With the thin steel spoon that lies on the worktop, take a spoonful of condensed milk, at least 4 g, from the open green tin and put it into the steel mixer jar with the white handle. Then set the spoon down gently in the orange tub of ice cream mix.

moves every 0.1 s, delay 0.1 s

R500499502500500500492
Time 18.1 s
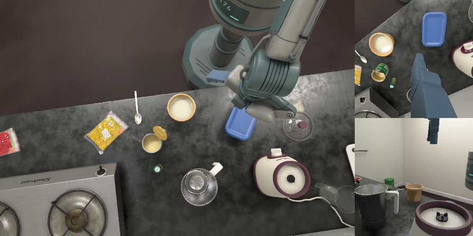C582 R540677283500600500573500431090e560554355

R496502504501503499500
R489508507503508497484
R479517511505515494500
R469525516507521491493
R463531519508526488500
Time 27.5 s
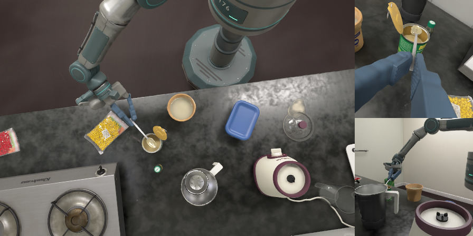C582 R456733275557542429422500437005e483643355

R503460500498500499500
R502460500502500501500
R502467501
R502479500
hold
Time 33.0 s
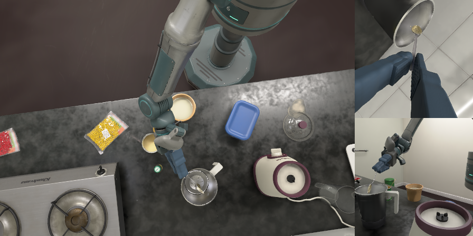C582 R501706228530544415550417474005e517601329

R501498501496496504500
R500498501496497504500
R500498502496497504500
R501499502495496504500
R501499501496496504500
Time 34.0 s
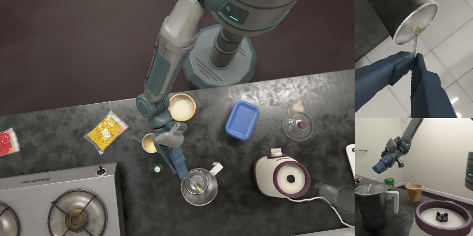C582 R502706228533539414561422488005e515604329

hold
R500498502
hold
R500498502
hold
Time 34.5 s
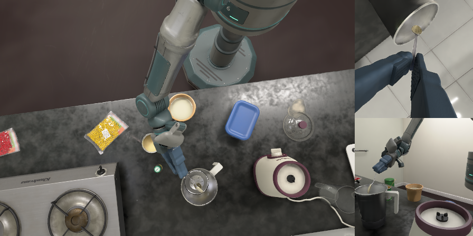C582 R501706228533539414561422488005e515604329

hold
R500497502506506494500
R499494503512512487500
R499491504518518481500
R499491505522522477500
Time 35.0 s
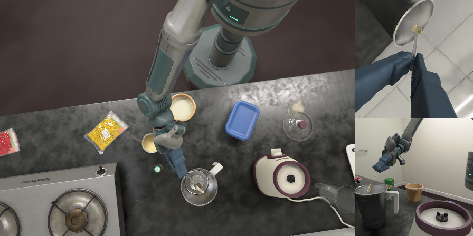C582 R501704229528547416542416466005e518598330

R499490505523523476500
R498491506523523476500
R490492513523522479500
R481493520523521482500
R470493530522520485500
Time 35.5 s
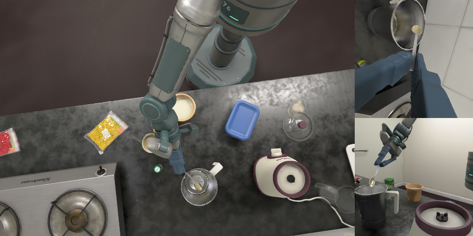C582 R497700234520570432485433427005e523588334

R459495538522520489500
R454497544522519491500
R454497545522519492500
R455499544522521492500
R456502543521522493500
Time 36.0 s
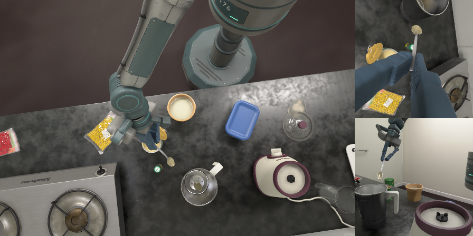C582 R474699257515589458447471420005e516585341

R461512538520521494500
R469524532518519495500
R483534520514515497500
R496536508509509499500
R504533499506504501500
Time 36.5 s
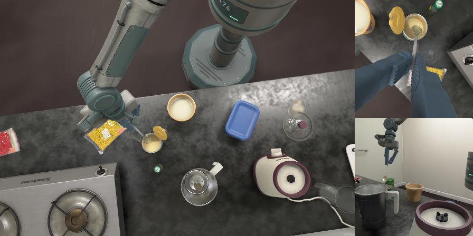C582 R460713270513597480423497436005e508597340

R507529496504501503500
R507526496503500503500
R506524496502500503500
R505521496501500502500
R504517497
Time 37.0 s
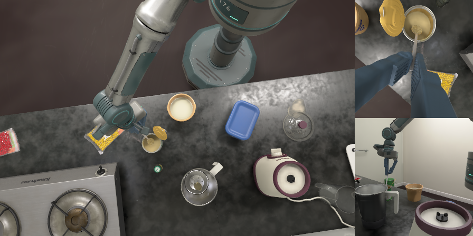C582 R462727268509599486423498436005e508606333

R503513499
R503510499499500499500
R502508499497500497500
R502508500494500495500
R502506500492500494500
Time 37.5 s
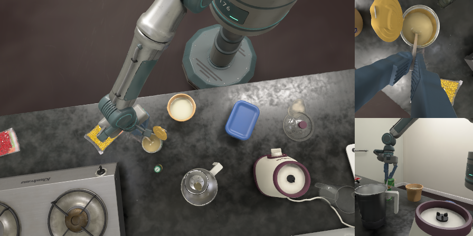C582 R463734266513597481423498436005e506611333

R502504500492500494500
R500501502491500492500
R496497507490500490500
R492495512485500486500
R490496514480500482500
